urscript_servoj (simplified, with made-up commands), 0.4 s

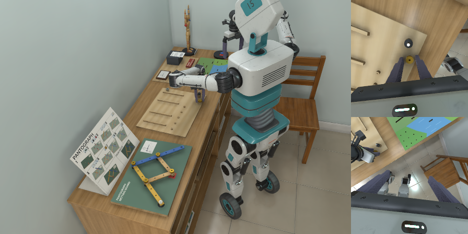R joints 109 37 -88 105 -72 99 -111, 417 -143 331, 0 0 -100, 0 -100 0, 128. L joints 76 27 -102 91 -103 72 42, 455 113 29, 0 0 -100, -41 -91 0, 39. Torso joints 392. Base. Camera -918 1071 1344, 66 -36 -66, -53 -84 -8
right: servoj([1.8948, 0.6518, -1.5392, 1.8334, -1.2600, 1.7208, -1.9319])
right: rq_move(0)
left: servoj([1.3225, 0.4795, -1.7719, 1.5850, -1.8057, 1.2642, 0.7395])
left: rq_move(178)
set_torso([0.392])
set_base([0.000, 0.000, 0.0000])

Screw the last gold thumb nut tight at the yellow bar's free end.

left: servoj([1.3201, 0.4802, -1.7730, 1.5864, -1.8096, 1.2613, 0.7409])
left: rq_move(216)
set_base([0.000, 0.000, 0.0002])
